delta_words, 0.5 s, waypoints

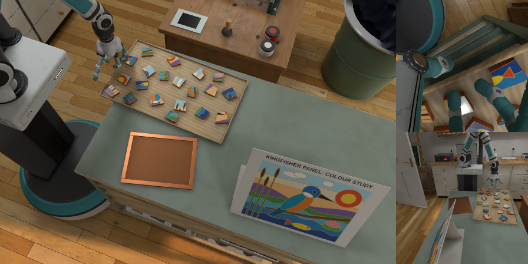R -318 1067 844, 0 100 0, 97 0 -26, 36, tips 0 -30 147, 112 -36 129, 17 17 143, -21 10 141, -112 -36 129. Base. Camera 1113, 4 90 43, 100 -4 0

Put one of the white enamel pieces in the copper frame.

R right 100 up 18 near 68 cw 30 close 1i500500500m499500499r500500500l500500500 B500500500
